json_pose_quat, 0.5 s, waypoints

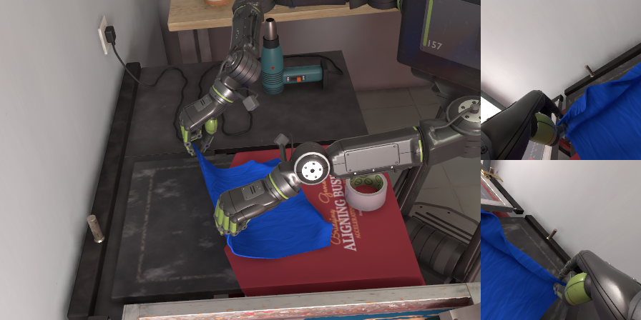R 567 -372 108, 16 -7 -98, 89 -43 17, 0, tips 16 39 123, 16 56 125, 7 45 63, -10 43 56, -22 42 51. L 700 -139 112, 29 -19 -94, -78 52 -35, 0, tips 16 -40 123, 16 -57 124, 6 -45 63, -10 -43 56, -22 -42 51. Camera 1164 428 946, -50 -55 -66, -68 72 -8
{"right": {"position": [0.567, -0.372, 0.108], "rotation": [0.071, 0.843, 0.531, 0.051], "gripper": 0.000, "thumb": [0.016, 0.039, 0.123], "index": [0.016, 0.056, 0.125], "middle": [0.007, 0.045, 0.063], "ring": [-0.010, 0.043, 0.056], "little": [-0.022, 0.042, 0.051]}, "left": {"position": [0.700, -0.139, 0.112], "rotation": [0.086, -0.465, 0.867, -0.156], "gripper": 0.000, "thumb": [0.016, -0.040, 0.123], "index": [0.016, -0.057, 0.124], "middle": [0.006, -0.045, 0.063], "ring": [-0.010, -0.043, 0.056], "little": [-0.022, -0.042, 0.051]}}

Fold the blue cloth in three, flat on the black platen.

{"right": {"position": [0.552, -0.363, 0.076], "rotation": [0.072, 0.843, 0.531, 0.052], "thumb": [0.017, 0.050, 0.119], "index": [0.018, 0.046, 0.120], "ring": [-0.011, 0.043, 0.056], "little": [-0.021, 0.042, 0.051]}, "left": {"position": [0.679, -0.128, 0.087], "rotation": [0.069, -0.478, 0.866, -0.127], "thumb": [0.016, -0.048, 0.120], "index": [0.018, -0.046, 0.120], "little": [-0.021, -0.041, 0.052]}}
